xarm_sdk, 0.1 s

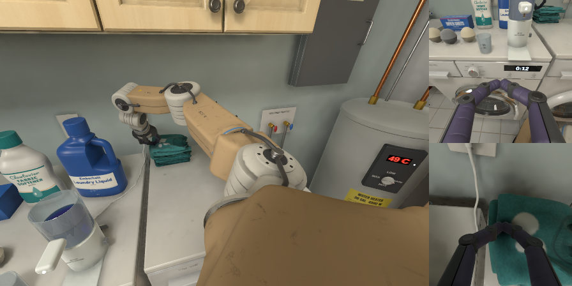R 502 -660 86, 22 -55 -81, -86 -50 10, 0, tips 0 -2 146, 0 8 147. L 338 31 61, 54 -73 -41, -81 -59 0, 0, tips 0 7 145, 0 -7 146. Base. Head -75 32. Camera 48 -88 500, 23 -82 -52, -96 -27 0
right.set_servo_cartesian([501.7, -660.4, 85.8, 172.6, -35.6, -55.3])
right.set_gripper_position(0)
right.move_thumb(0.0, -2.4, 145.5)
right.move_index(0.0, 7.8, 147.3)
left.set_servo_cartesian([338.2, 31.5, 60.7, 179.9, -65.6, -53.6])
left.set_gripper_position(0)
left.move_thumb(0.0, 6.8, 144.9)
left.move_index(0.0, -6.6, 146.3)
base.move(0.0, 0.0, 0.0)
head.move(-74.6, 31.5)

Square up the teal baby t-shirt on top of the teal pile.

right.set_servo_cartesian([501.7, -660.0, 91.8, 172.7, -35.6, -55.3])
right.move_thumb(0.0, 13.0, 137.1)
right.move_index(0.0, -17.2, 134.0)
left.set_servo_cartesian([338.2, 31.4, 60.7, 179.9, -65.7, -53.6])
left.move_thumb(0.0, 4.1, 143.7)
left.move_index(0.0, -3.5, 144.4)
base.move(0.1, -0.2, 0.0)
